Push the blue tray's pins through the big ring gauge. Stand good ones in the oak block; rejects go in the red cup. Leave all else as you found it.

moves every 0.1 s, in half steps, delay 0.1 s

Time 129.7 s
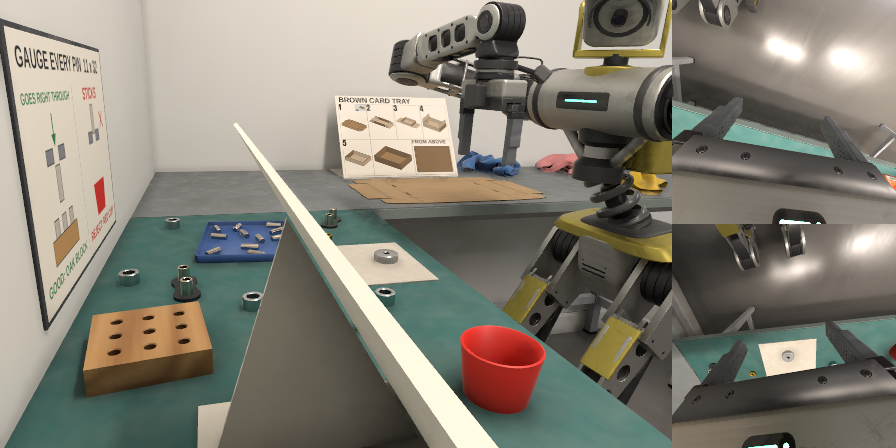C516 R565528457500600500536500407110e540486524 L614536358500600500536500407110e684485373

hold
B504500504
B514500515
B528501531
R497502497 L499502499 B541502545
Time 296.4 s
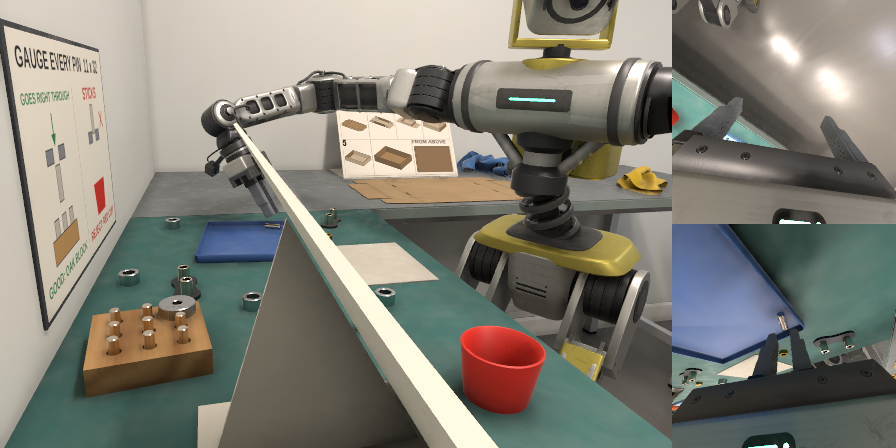C516 R468563490549587490520500598018e493504544 L626536328500600500571500430110e684485370

hold
hold
R500500500
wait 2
R510514496500500500482
R519526494
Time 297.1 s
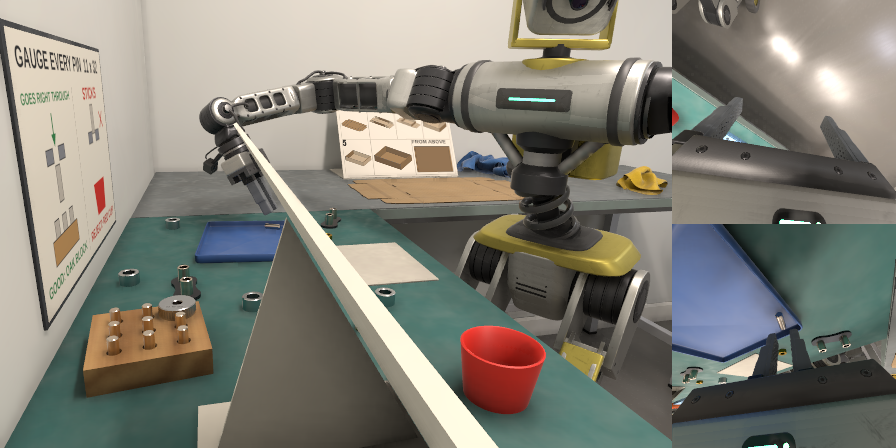C516 R468563490549587490520500598018e493504544 L626536328500600500571500430110e684485370

R514526495
R506520497
R501512499
R499506499
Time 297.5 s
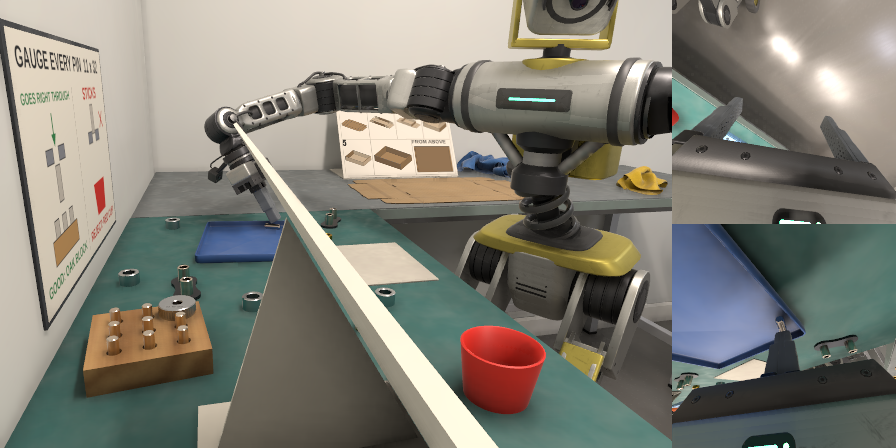C516 R471568489549587490520500598000e493504544 L626536328500600500571500430110e684485370

R498504491
R495504486
R495504483
R497504484
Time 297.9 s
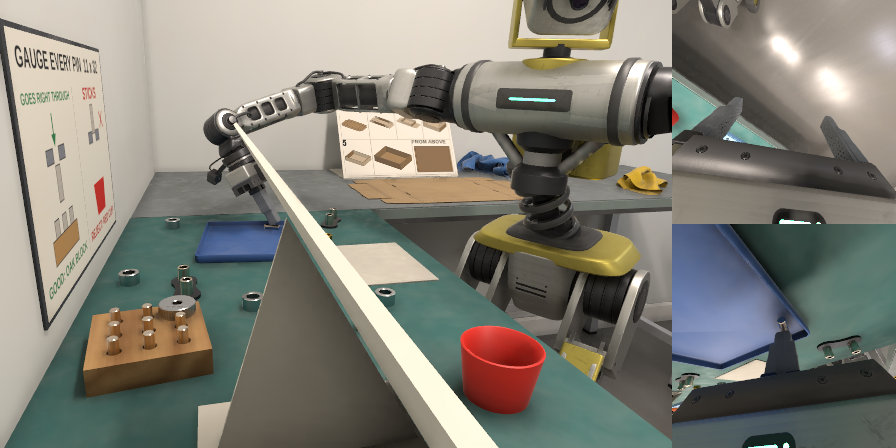C516 R470568487549587490520500598000e491503542 L626536328500600500571500430110e684485370

hold
R500500497
R500490500
R499478501500502500518
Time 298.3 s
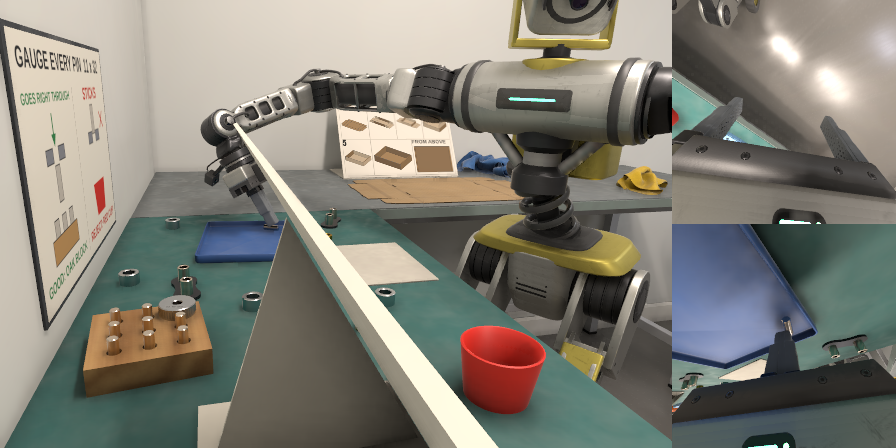C516 R470568485549587490520499598000e491503541 L626536328500600500571500430110e684485370

R491474511
R486476518
R488486514
hold
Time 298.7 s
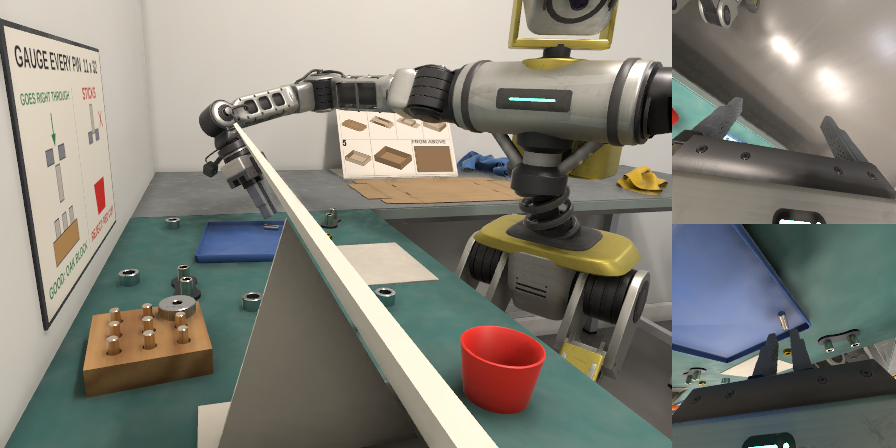C516 R468563488549587490521500598018e492503543 L626536328500600500571500430110e684485370

hold
hold
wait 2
R500502500
hold
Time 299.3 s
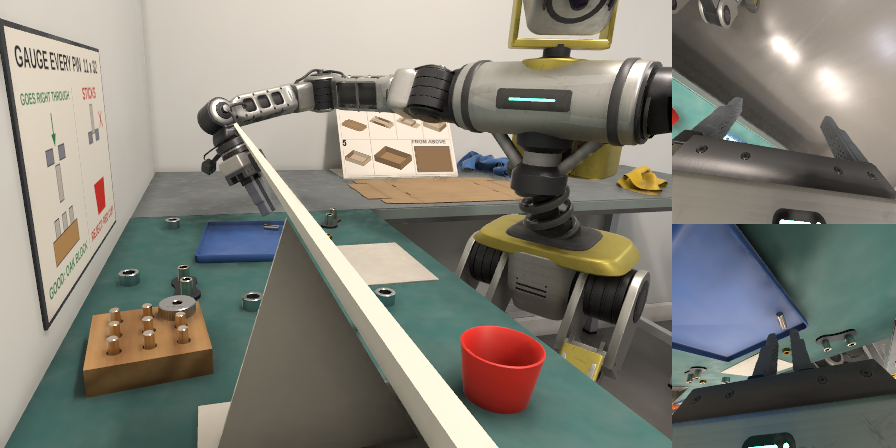C516 R467563488549587490521500598018e492503543 L626536328500600500571500430110e684485370

hold
hold
R497516500
R493530501
R494534503
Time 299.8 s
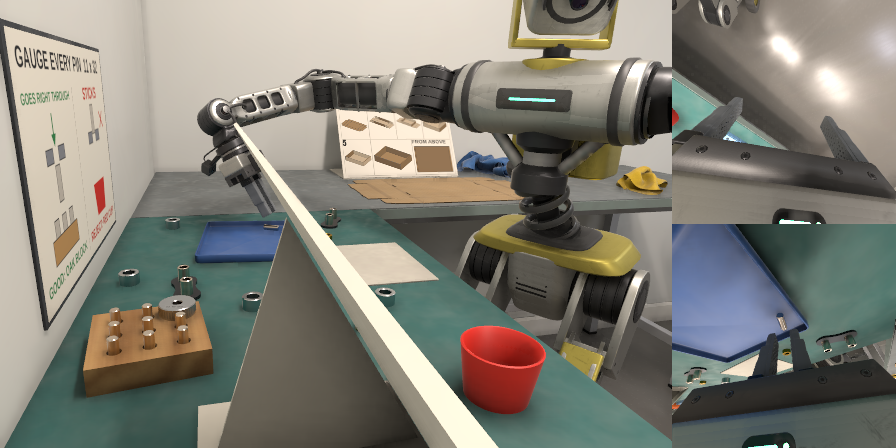C516 R467565488549587490521499598018e491503542 L626536328500600500571500430110e684485370

R499530501
R500518500
hold
hold
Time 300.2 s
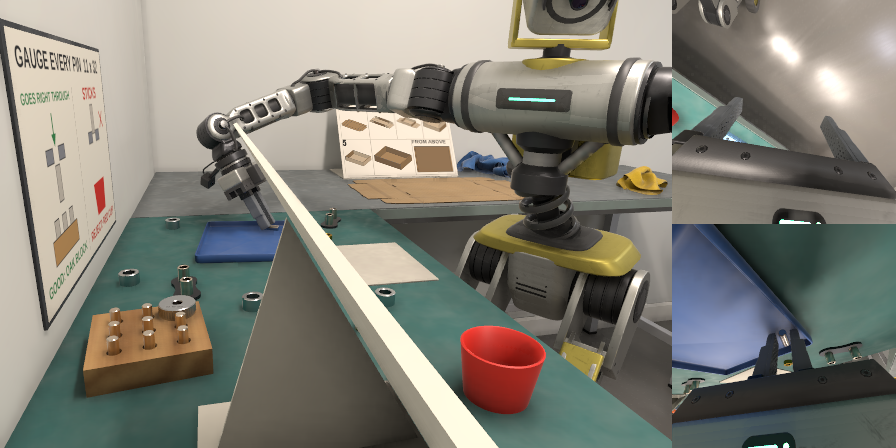C516 R466570488549587490521499598018e490502541 L626536328500600500571500430110e684485370

R500500500500500500482
hold
hold
hold
